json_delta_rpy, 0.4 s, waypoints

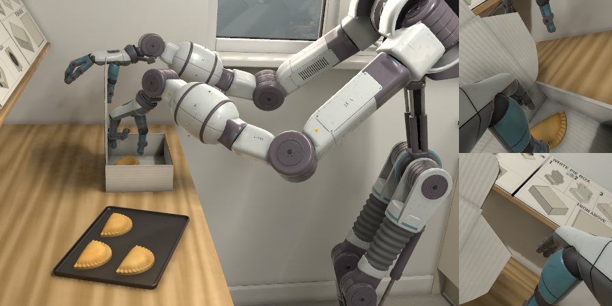R 974 -157 1053, 45 16 -88, 84 27 48, 119, tips 21 -14 152, 30 130 154, 6 130 154. L 823 22 925, 2 -1 -100, -94 34 -2, 46, tips 22 -13 153, 22 -103 155, 9 -55 93. Base. Camera 567 1622 1507, -4 -94 -34, -100 1 6

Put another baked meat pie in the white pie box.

{"right": {"position": {"x": -0.4, "y": 0.0, "z": -0.7}, "thumb": {"thumb_x": -0.1, "thumb_y": 0.2, "thumb_z": 0.0}, "index": {"index_x": 0.1, "index_y": -0.1, "index_z": 0.0}, "middle": {"middle_x": -0.1, "middle_y": -0.1, "middle_z": 0.0}}, "left": {"position": {"x": -18.4, "y": 59.1, "z": 48.1}, "rotation": {"roll": 0.4, "pitch": 0.4, "yaw": 0.5}, "thumb": {"thumb_x": 0.0, "thumb_y": 0.3, "thumb_z": 0.0}, "index": {"index_x": 0.0, "index_y": -0.2, "index_z": 0.0}, "middle": {"middle_x": 0.0, "middle_y": 0.6, "middle_z": -0.4}}, "base": {"forward": 0.0, "left": 0.1, "turn_left": 0.0}}
